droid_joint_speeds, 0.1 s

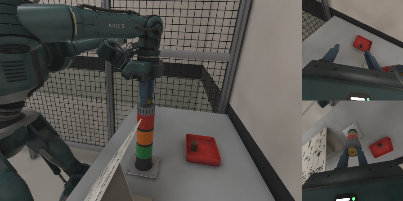R joints 110 5 -104 55 113 -91 67, 558 -23 1030, 0 0 -100, 32 95 0, 26. L joints 109 36 -104 119 48 -90 -78, 532 160 1037, 78 25 -58, 30 -95 -1, 78. Torso joints 348. Base. Camera 657 -506 1217, -16 92 -36, 98 19 5

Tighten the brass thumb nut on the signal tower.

[0.18, -0.05, -0.36, -0.02, 0.35, 0.15, 1.94, 1.00, 0.01, 0.00, 0.01, -0.01, 0.02, 0.00, -0.02, 0.29, -0.009, 0.000, 0.000, 0.00]
